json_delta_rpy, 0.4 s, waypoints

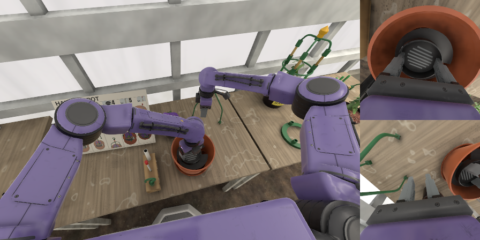R 566 -211 162, -5 0 -100, -96 26 5, 30. L 393 -110 88, 0 0 -100, 34 -94 0, 77. Base. Head -10 54. Camera 123 -13 743, 58 -10 -81, -17 -99 0

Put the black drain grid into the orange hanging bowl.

{"right": {"position": {"x": -0.2, "y": 0.1, "z": 0.0}}, "left": {"position": {"x": -0.1, "y": -0.3, "z": -33.1}, "rotation": {"roll": -0.2, "pitch": -0.1, "yaw": 0.0}, "grip": 0.87}}
